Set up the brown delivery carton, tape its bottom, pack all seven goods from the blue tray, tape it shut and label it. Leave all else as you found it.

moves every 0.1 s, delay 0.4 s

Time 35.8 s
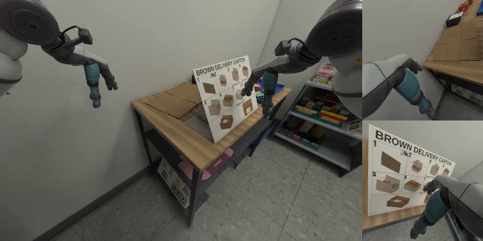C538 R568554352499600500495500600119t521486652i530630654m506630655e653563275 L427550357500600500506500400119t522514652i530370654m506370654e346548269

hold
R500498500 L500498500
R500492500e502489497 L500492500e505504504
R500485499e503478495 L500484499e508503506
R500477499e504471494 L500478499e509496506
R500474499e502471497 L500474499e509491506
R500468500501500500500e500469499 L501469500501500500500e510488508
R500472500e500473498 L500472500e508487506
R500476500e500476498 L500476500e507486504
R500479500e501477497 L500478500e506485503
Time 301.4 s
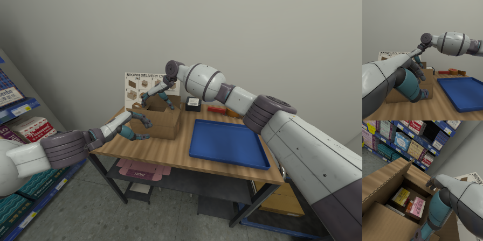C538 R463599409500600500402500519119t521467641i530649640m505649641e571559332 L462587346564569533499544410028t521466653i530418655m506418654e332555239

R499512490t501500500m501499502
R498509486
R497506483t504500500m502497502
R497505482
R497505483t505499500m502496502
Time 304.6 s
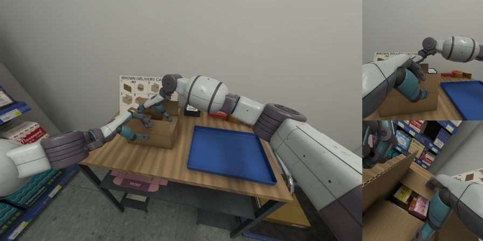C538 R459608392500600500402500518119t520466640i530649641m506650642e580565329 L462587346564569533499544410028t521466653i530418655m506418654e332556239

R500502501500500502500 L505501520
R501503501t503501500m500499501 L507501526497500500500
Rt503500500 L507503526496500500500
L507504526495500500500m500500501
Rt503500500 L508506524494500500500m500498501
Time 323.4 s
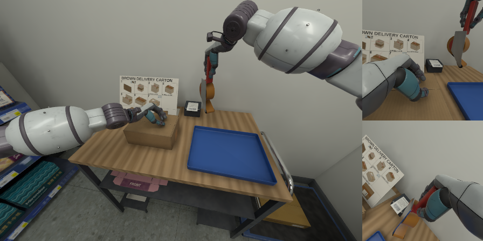C538 R533547413499599514479486597018t523538653i529576655m506578654e626531310 L473602383564575515500520402024t523462653i530418655m507419654e349557276

R466498501502495502500
R487500501501498501500
hold
hold
hold
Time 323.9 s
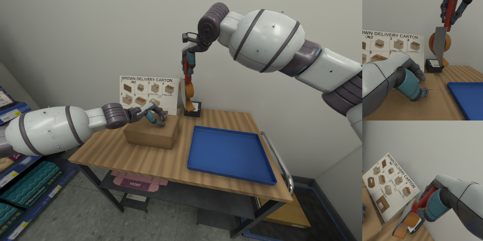C538 R505546414494598518465481592018t523538653i529576655m506578654e612531319 L473602383564575515500520402024t523463653i530418655m507419654e349557276

Rt498512497
R496499501500499500500t499515496i500490497m500494498
R478499505500496501500t500524492i500485494m500491496
R457498509500493501500t501527491i500483494m500490496e469499515
R443499511500491501500t501528490e458496519
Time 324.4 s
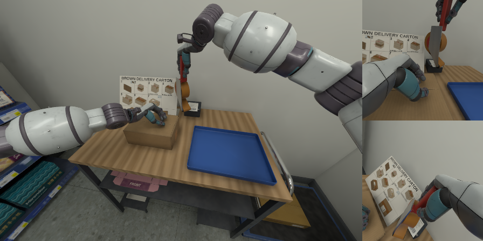C538 R502546414492598519464480591018t523538653i529576655m506578654e610532321 L473602383564575515500520402024t523463653i530418655m507419654e349557276

R441499512500491501500e457497517
R443499512500491501500m501490496e455499516
R444498511500491501500e453500514
R444499510501491501500e453500512
R444497509501491502500e453500510
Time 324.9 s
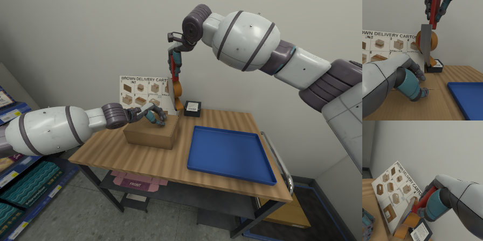C538 R490546416490598517458480589017t522539653i530575654m505577654e599531326 L472602383564575515500520402024t523463653i530418655m506419654e349557277

R446500507500490501500e453500508
R448500504500489501500e456503505
R450499499501486502500e459503504
R451500495502483502500e462506502
R453500491502481503500e464508501
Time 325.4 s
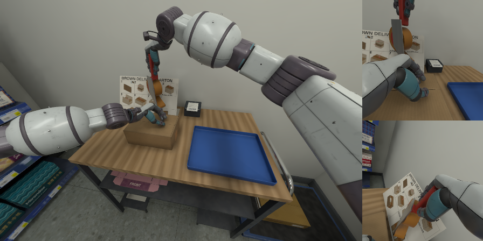C538 R459546421487598514443481580017t522539653i530575655m506577654e575531333 L473602383564575515500520402024t523463653i530418655m507419654e349557277

R455503487501480502500e464511499
R459504484501480503500e468511499
R463508481501481502500e472512498
R470513478500485499500e478511497
R476517476499489496500e481507498
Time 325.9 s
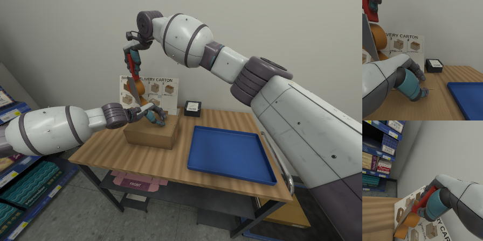C538 R435545420482598511427480565017t522539653i530575655m506577654e552532335 L473602383564575515500520402024t523463653i530418655m507419654e349557276

R482521474498491494500e487506498
R485525472498491494500e492509498
R487526470498491494500e495511498
R489525472498492495500e496509499
R493517482498495496500
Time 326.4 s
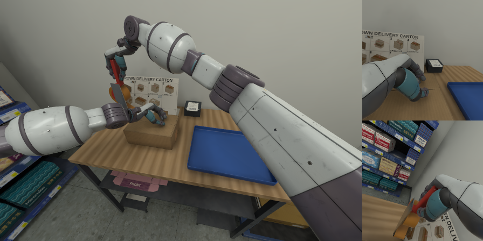C538 R416551409480598505410480538017t522539653i530575655m506577654e538537334 L473602383564575515500520402024t523463653i530418655m507419654e349557276

hold
R500498500
Rt502527491
hold
hold
